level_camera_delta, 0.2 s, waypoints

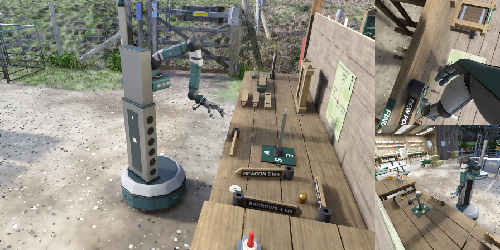R 221 814 1794, 38 51 -77, 90 0 44, 61, tips 15 9 125, 21 85 126, 4 84 125. Base. Camera 931, 0 44 90, 100 -1 0

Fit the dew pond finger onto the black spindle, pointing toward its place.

R500500501500500500499t500500500i500499499m500500500 B515500491
